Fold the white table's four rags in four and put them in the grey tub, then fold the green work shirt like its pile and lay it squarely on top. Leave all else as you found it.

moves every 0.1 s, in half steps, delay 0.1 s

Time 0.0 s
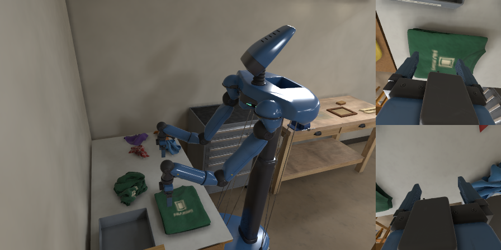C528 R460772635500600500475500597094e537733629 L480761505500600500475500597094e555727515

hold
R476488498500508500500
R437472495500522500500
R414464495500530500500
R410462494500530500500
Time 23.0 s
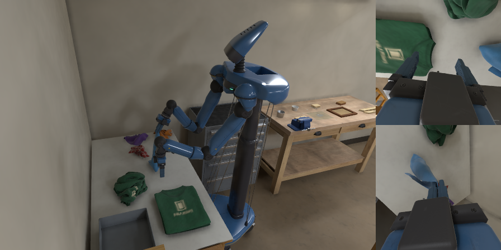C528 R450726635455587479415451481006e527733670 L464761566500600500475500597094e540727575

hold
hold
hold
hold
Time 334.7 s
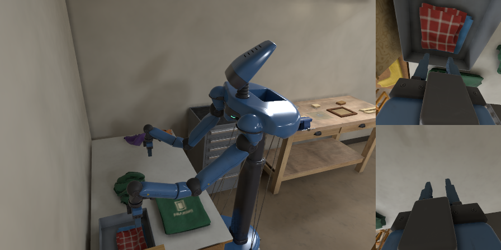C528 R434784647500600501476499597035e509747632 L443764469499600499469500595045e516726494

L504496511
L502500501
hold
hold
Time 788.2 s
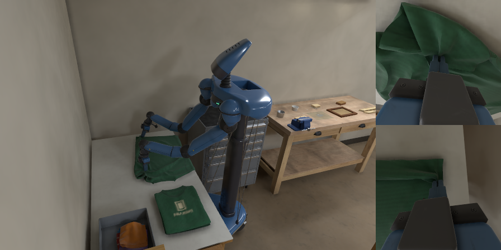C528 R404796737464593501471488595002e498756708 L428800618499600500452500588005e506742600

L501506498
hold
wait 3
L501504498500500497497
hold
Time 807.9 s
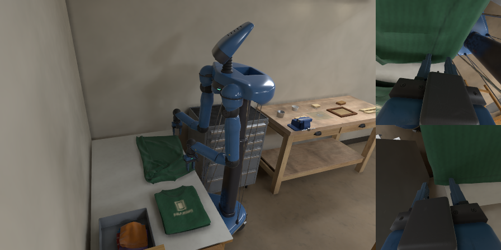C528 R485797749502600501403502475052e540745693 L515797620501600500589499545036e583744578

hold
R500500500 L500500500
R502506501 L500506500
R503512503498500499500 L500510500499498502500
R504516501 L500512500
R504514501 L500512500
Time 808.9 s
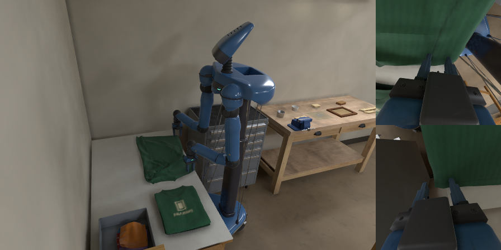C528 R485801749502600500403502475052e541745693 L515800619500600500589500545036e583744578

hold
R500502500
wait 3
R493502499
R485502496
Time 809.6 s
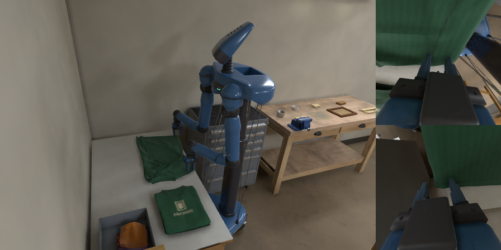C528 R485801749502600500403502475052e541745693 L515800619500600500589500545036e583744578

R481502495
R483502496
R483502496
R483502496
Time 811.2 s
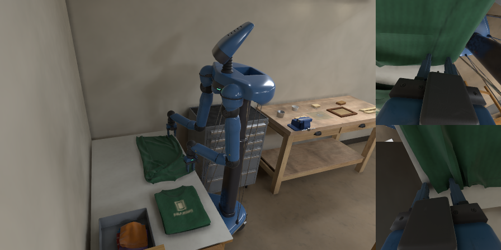C528 R472801746502600500403502475052e534744697 L515800619500600500589500545036e583744578

hold
R500504500497500503500
R500504500497500510500
R500504500498500509500
hold
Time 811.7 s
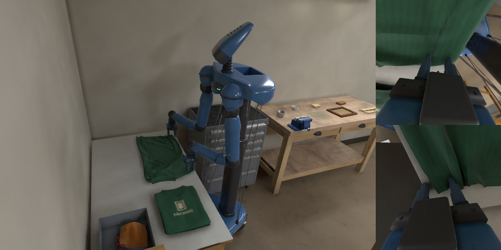C528 R472801746497600499403497475052e535744697 L515800619500600500589500545036e583744578

hold
R500502500500502500497
hold
R500502500500500500500
hold
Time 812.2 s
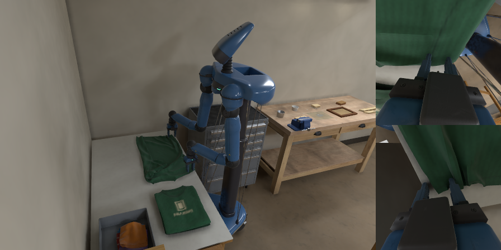C528 R472801746496600499403496476052e536745696 L515800619500600500589500545036e583744578

hold
hold
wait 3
R500502500500500500497
hold
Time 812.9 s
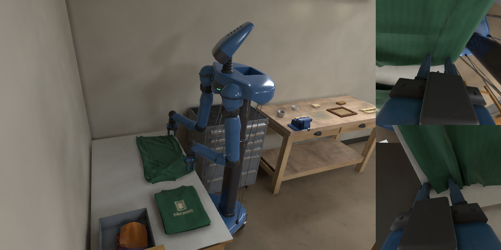C528 R472801746496600499403496475049e536745696 L515800619500600500589500545036e583744578

R503502500498500499497
hold
R500502500500500500497
R500502500
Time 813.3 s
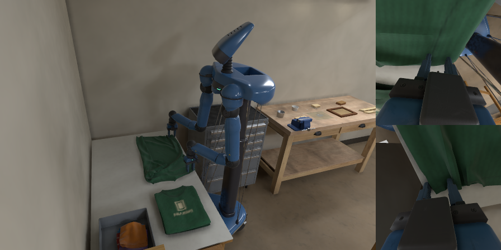C528 R472801746496600499403496475043e536745696 L515800619500600500589500545036e583744578

R502502501501500498497
R502504501
R501506498498500499497
hold
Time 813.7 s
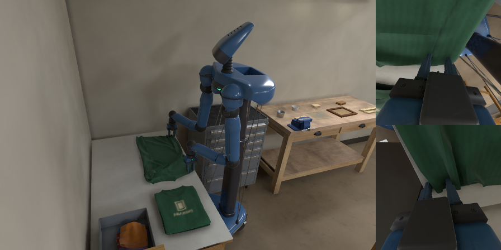C528 R472801746496600499403496475038e536745696 L515800619500600500589500545036e583744578

R503506500498500499497
hold
R503508500501500498497
hold
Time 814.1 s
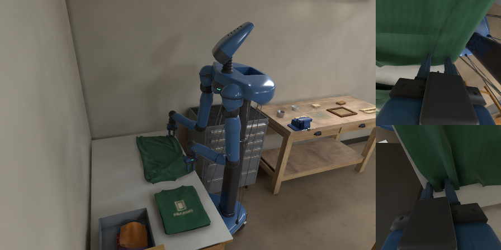C528 R471801746495600498403495475032e536744696 L515800619500600500589500545036e583744578

R503506500500500497497
hold
R503508500498500499497
hold
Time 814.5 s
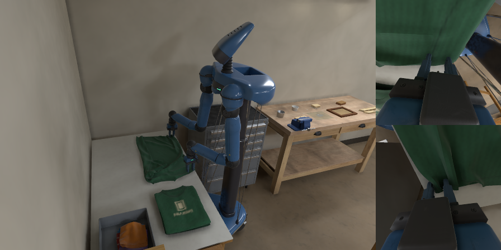C528 R471801746496600499403495475026e536745696 L515800619500600500589500545036e583744578

R503508500500500497497
hold
R503506500500500497497
hold
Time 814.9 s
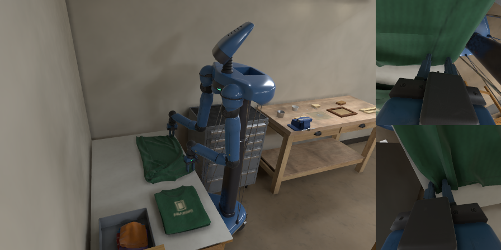C528 R471801746495600499403495475021e536744696 L515800619500600500589500545036e583744578

R503508500498502499497
hold
R503506500501500498497
hold
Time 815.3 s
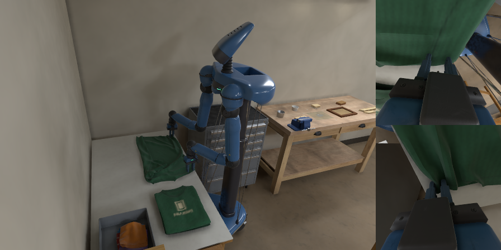C528 R471801746495600498403495476015e536744696 L515800619500600500589500545036e583744578

R503508500500500497497
hold
R503506500498500499497
hold
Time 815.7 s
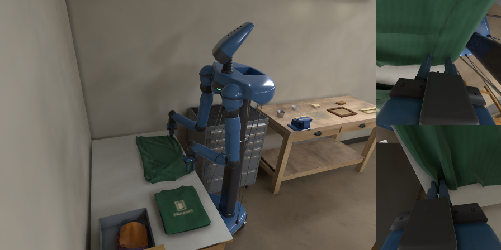C528 R471801746496600499403496476010e536744696 L515800619500600500589500545036e583744578

R503508500500500500497
hold
hold
hold
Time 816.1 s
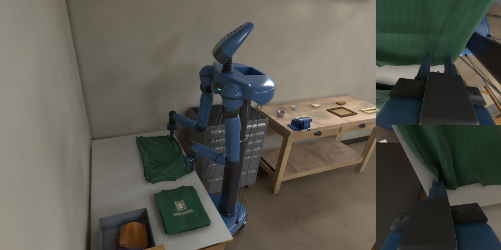C528 R471801746495600499403495475004e536745696 L515800619500600500589500545036e583744578

R498506499
R496506499500500497507
R494506498
R491506498
R491506498
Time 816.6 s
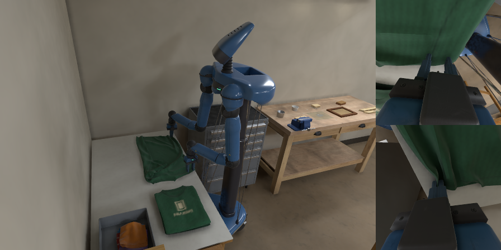C528 R471801746496600499403496475004e535744696 L515800619500600500589500545036e583744578

R491506498
R490506497
R490506497
R493506497
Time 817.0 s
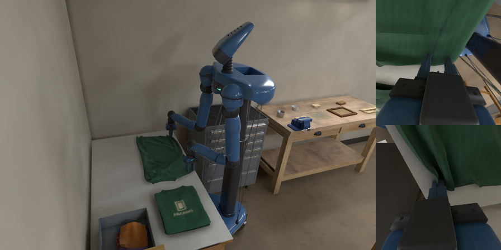C528 R469801745496600499403496475004e534744697 L515800619500600500589500545036e583744578

R494506498
R496506499
hold
hold
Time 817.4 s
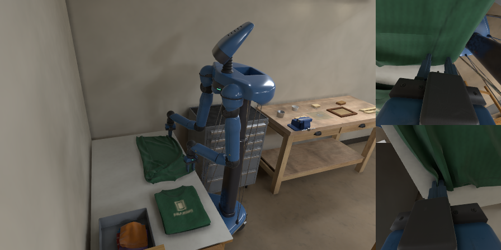C528 R468801745496600499403496475004e534744697 L515800619500600500589500545036e583744578

R498506499498500499504
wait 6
L500500500500500500497
L500502500
L499504502
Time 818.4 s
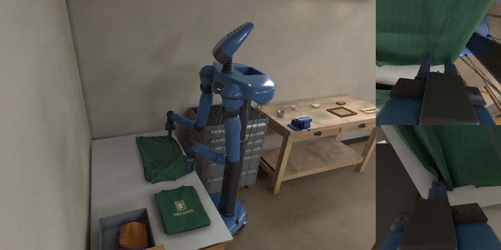C528 R467801745496600499403496475004e533744698 L515800619500600500589500545036e583744578

L499504502500500500497
hold
L498502499500500500497
L498504499
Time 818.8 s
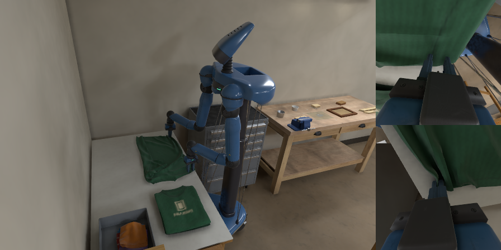C528 R467801745496600499403496475004e533744698 L515801619499600500589501545030e583744578

L500504500500500500497
hold
L500504500500500500497
hold
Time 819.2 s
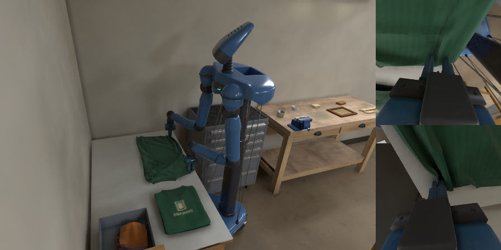C528 R467801745496600499403496475004e533744698 L515801619499600500589501545024e583744578

L500504500498500499497
hold
L499506502500500500497
hold
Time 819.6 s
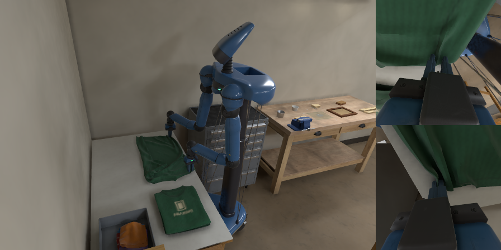C528 R467801745496600499403496475004e533744698 L515801619499600500589501545018e583744578

L500504500500500500497
hold
L500506500498500499497
hold
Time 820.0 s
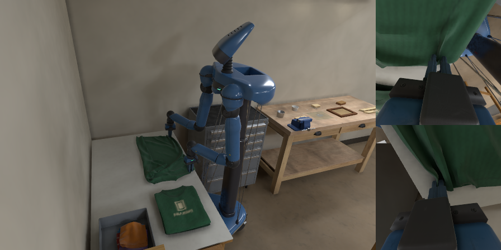C528 R467801745496600499403496475004e533744698 L515801619499600500589501545013e583744578

L500504500501500498497
hold
L500504500500500500497
hold
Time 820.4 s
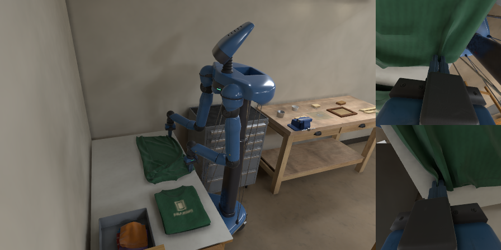C528 R467801745496600499403496475004e533744698 L515801619499600500589500545006e583744578

L500506500
hold
hold
L498506499498500499507
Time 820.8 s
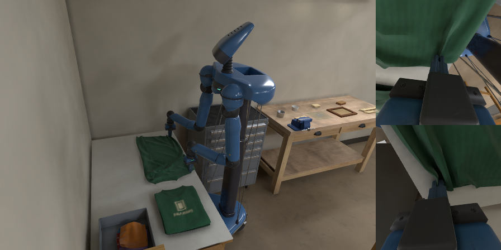C528 R467801745496600499403496475004e533744698 L514801619499600500589501545003e583744578

hold
L498504499
hold
L497506497
hold
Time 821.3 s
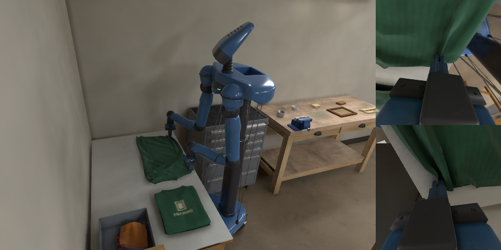C528 R467801745496600499403496475004e533744698 L514801619499600500589501545003e583744578

hold
L496504499
hold
L497506497
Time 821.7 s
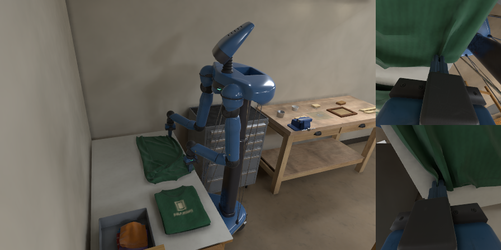C528 R467801745496600499403496475004e533744698 L514801619499600500589501545003e583744578

L498506499
hold
hold
L498506499500500500504
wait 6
R500498500 L496496499
R500488500 L493486497
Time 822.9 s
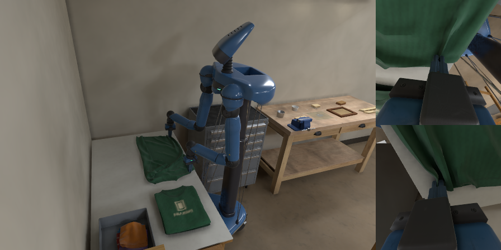C528 R467801745496600499403496475004e533744698 L514801619499600500589501545003e583744578

R498482499501502498500 L488480496
R498478499503502497500 L490476497
R500478500501500496500 L491476495
R500478500 L491478495500500497500
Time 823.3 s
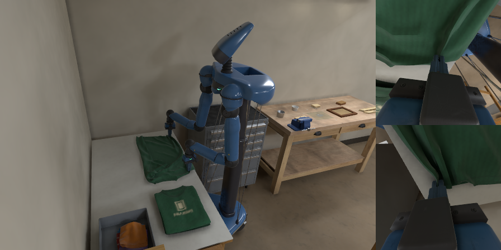C528 R467798745498600500403498476004e533744698 L512797618499600500589501545003e582744579

R500478500 L490478497
R497480500501500498500 L491480498
R499488502 L496488499
L498496499
